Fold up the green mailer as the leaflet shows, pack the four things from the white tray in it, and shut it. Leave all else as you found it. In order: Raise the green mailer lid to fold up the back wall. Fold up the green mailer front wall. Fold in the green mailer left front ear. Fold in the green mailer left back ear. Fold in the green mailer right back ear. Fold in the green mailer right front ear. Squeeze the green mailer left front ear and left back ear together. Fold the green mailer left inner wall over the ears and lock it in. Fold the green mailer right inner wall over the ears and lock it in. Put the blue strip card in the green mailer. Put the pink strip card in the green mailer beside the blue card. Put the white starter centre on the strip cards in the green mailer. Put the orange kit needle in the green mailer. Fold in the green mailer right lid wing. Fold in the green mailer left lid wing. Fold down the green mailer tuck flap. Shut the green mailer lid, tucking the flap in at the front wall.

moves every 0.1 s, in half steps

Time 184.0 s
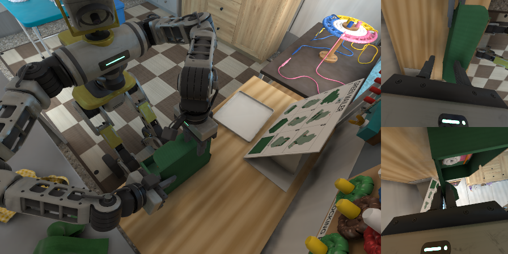C555 R496642302561553558431501572008e393604287 L511619315504600494439507579047e514574389

L498568502518500512500e494536478
L504544496e494518484
L504526496
L504518496500500500500
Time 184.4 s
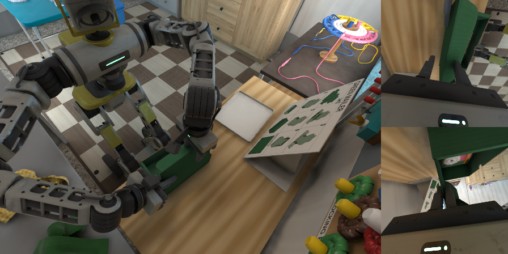C555 R497642302561553559431501572008e393604287 L511626314500600500439500579047e513579386

hold
hold
hold
R500500498500500502540
R500500498500500502540
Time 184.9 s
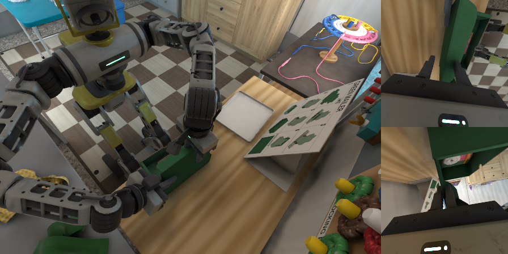C555 R497642302561553559430500572012e394604287 L511626314500600500439500579047e513579386

R500500500500500500540
R500500500500500500540
R500500500500502500540
R502500498500502500518 L502508498500500500500
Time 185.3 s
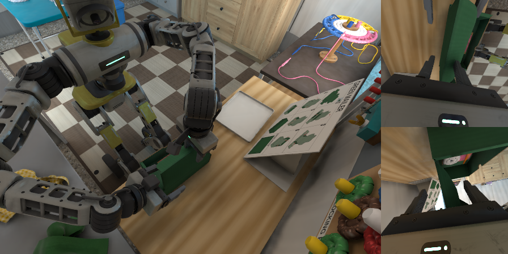C555 R496642302561553559431500572089e393604287 L511626314500600500439500579047e513579386

hold
hold
R496500498
R486500490
